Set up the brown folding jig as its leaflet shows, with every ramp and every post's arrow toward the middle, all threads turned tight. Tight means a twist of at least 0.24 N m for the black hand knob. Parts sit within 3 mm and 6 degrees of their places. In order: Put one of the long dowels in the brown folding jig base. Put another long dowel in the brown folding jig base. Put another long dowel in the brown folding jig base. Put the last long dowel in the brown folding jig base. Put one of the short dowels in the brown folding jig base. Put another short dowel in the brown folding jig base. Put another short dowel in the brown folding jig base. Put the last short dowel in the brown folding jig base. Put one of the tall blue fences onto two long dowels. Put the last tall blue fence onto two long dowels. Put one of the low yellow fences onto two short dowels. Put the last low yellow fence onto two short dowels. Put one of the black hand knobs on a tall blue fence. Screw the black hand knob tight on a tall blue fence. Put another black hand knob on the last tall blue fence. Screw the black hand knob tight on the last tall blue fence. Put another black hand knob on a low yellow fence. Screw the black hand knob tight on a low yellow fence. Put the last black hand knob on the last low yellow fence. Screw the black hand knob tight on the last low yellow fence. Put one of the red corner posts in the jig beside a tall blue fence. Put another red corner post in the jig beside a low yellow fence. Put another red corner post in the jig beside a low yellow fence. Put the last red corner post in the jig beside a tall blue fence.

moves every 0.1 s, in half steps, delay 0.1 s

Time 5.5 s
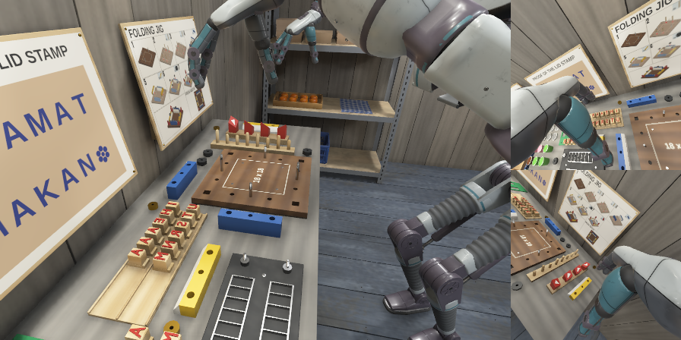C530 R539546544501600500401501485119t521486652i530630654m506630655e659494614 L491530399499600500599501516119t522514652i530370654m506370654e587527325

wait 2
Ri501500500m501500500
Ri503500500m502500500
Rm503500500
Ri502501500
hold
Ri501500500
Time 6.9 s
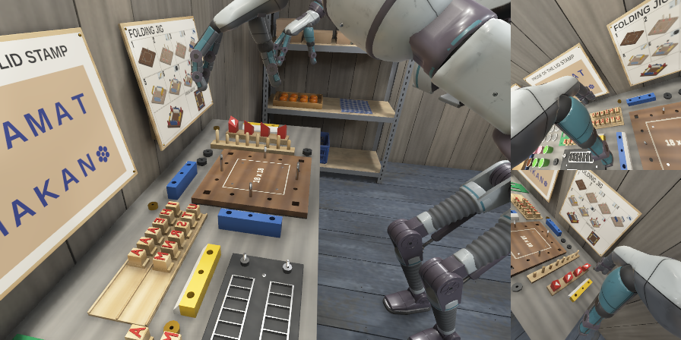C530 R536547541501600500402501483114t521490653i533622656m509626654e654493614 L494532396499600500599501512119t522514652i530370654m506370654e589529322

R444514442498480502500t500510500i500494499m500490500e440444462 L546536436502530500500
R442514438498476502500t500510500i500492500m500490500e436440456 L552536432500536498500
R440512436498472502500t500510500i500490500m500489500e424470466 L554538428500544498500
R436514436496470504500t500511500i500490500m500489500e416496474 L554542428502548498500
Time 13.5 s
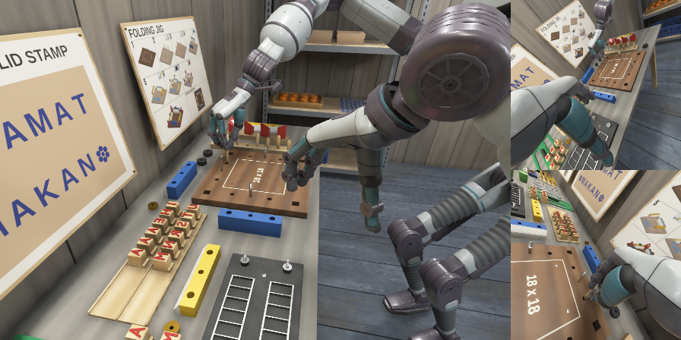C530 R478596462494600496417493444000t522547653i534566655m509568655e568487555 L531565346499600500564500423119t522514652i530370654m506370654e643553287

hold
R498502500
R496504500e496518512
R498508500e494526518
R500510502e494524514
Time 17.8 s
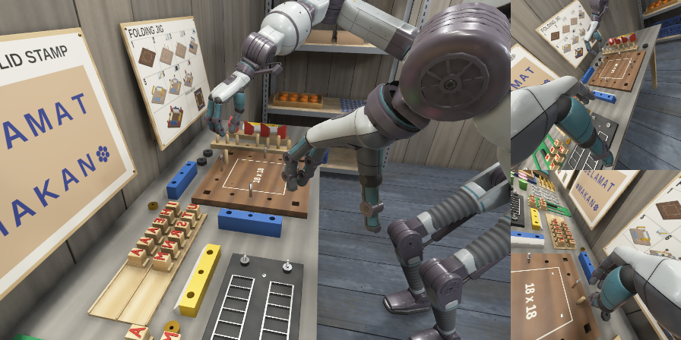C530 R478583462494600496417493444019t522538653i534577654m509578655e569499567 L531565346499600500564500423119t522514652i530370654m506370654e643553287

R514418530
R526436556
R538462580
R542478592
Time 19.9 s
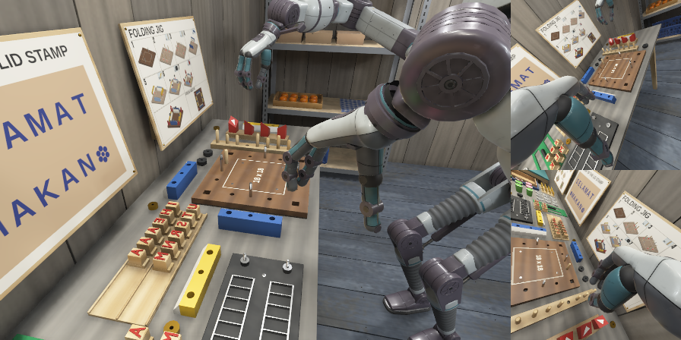C530 R498561505494600496417493444019t522538653i534578654m509578655e603507603 L531565346499600500564500423119t522514652i530370654m506370654e642553287

R498494520502502502500
R496494526502502500500e512496506
R496494530502504500500e514494506
R496492532502504502500e516498508
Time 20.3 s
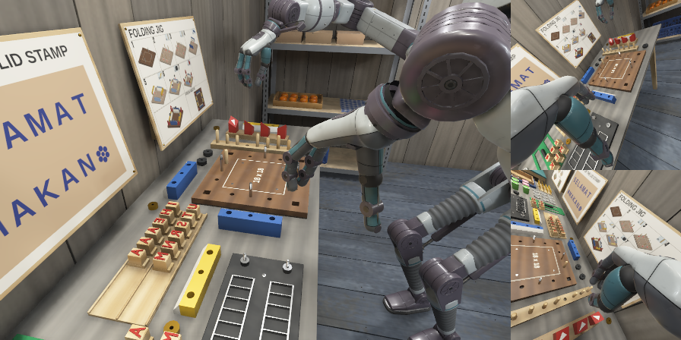C530 R497560510493600497417493445019t522538653i534578654m509578655e605508605 L531565346499600500564500423119t522514652i530370654m506370654e642553287

R498492536502504502500e518502510
R498490540502504500500e518502510
R498490544504504500500e518502510
R498490546504504502500e522502512
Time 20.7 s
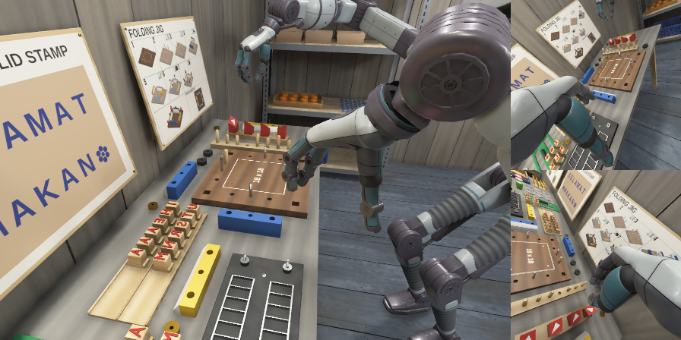C530 R497558518492600499415493448019t522538653i534578654m509578655e609508607 L531565346499600500564500423119t522514652i530370654m506370654e643553287

R498490550502506500500e524502512
R500490552502506500500e524504512
R500490554504506500500e524508514
R502490556e526508514
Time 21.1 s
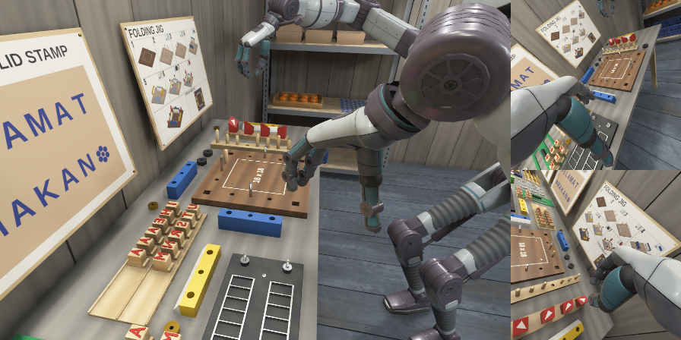C530 R497555529492600501413493451019t522538653i534578654m509578655e615509610 L531565346499600500564500423119t522514652i530370654m506370654e643553287

R502492558502504500500e528508514
R504494560502506500500e528510514
R506494560502506500500e528510514
R506496560502506500500e526514514
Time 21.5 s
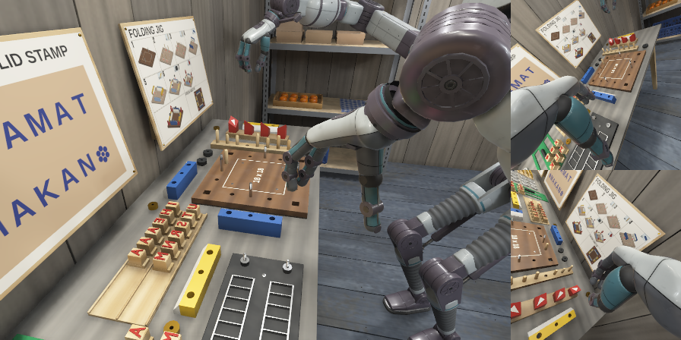C530 R497554541492600502411494454019t522538653i534578654m509578655e621511613 L531565346499600500564500423119t522514652i530370654m506370654e642553287

R506496560e524518514
R508500560502504498500e524522514
R510502558500504498500e524518512
R510504556500504498500e524520512
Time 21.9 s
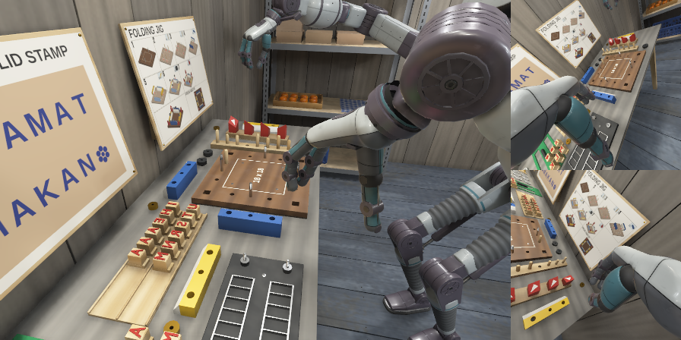C530 R499553555492600503410494457019t522538653i534578654m509578655e627516617 L531565346499600500564500423119t522514652i530370654m506370654e643553287

R510504554500502498500e522524512
R510508554498502498500e520530512
R510510550498502496500e516528510
R510514546e512528508
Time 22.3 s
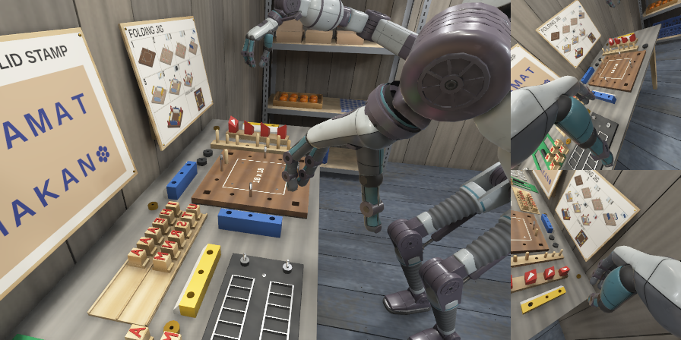C530 R502554567493600502409494459019t522538653i534578654m509578655e632522620 L531565346499600500564500423119t522514652i530370654m506370654e643553287

R510516542498500496500e514528508
R510516538498498498500e514530508
R508518534498496498500e508530506
R506520530496496496500e502532504
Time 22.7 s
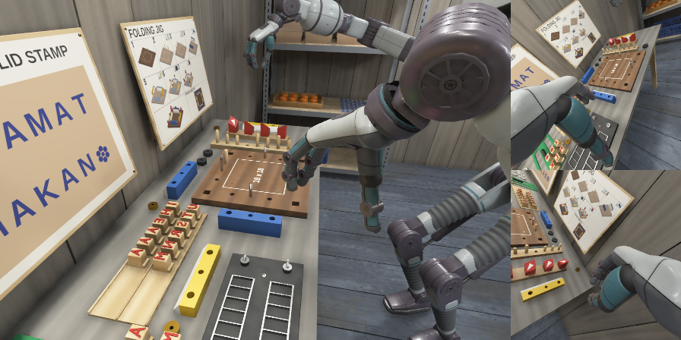C530 R504558576495600500409495459019t522538653i534578654m509578655e635530622 L531565346499600500564500423119t522514652i530370654m506370654e643553287

R506522526496496496500e502534504
R504522520498494496500
R502522514496494496500
R502526510496492496500
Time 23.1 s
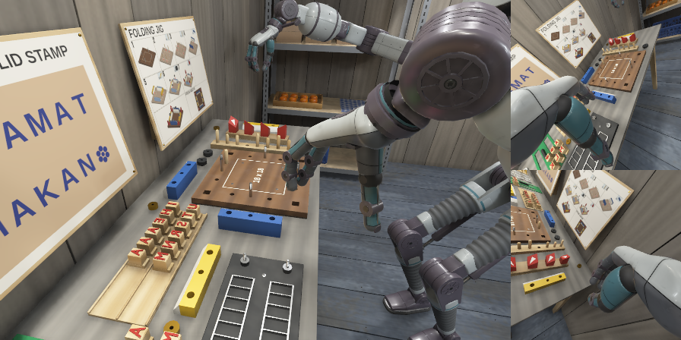C530 R505562581497600497411496455019t522538653i534578654m509578655e635537622 L531565346499600500564500423119t522514652i530370654m506370654e643552287

R498524506496492498500e488542500
R498522502498490498500e484540498
R496520496496490498500e482536496
R492516492496490498500e478530494
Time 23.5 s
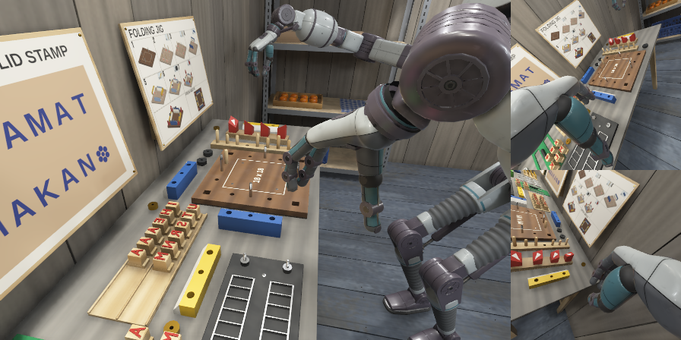C530 R505568583500600494414496450019t522538653i534578654m509578655e632545622 L531565346499600500564500423119t522514652i530370654m506370654e643553287

R490518488498488498500e474530492
R490514484498486498500e470528490
R488516480498486498500e472524490
R486512478498486500500e468524488
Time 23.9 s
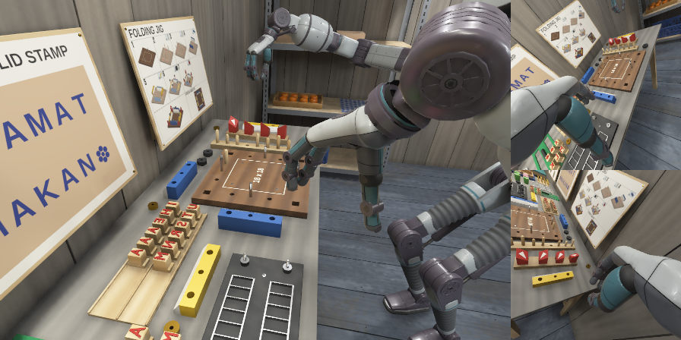C530 R503571580502600491418496442019t522538653i534578654m509578655e627552620 L531565346499600500564500423119t522514652i530370654m506370654e643553287

R486508476498486500500e468520488
R486506474498486500500e468514488
R486504472500486500500e464512486
R484502472500484500500e468510486
